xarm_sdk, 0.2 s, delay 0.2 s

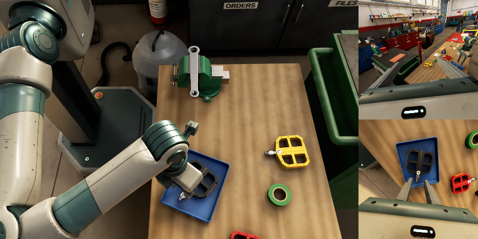R 444 -523 81, 9 -7 -99, 76 -64 11, 40. L 544 52 402, 62 -74 -25, -76 -65 4, 128. Camera 471 -716 821, -4 48 -88, 100 2 -4
right.set_servo_cartesian([444.5, -523.2, 80.8, 173.5, -0.1, 49.7])
right.set_gripper_position(267)
left.set_servo_cartesian([544.4, 51.9, 402.0, 170.7, -75.6, -40.6])
left.set_gripper_position(850)

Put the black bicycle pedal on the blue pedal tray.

right.set_servo_cartesian([420.4, -504.3, 160.1, 157.0, -0.8, 50.0])
left.set_servo_cartesian([544.3, 51.9, 402.3, 170.6, -75.6, -40.5])
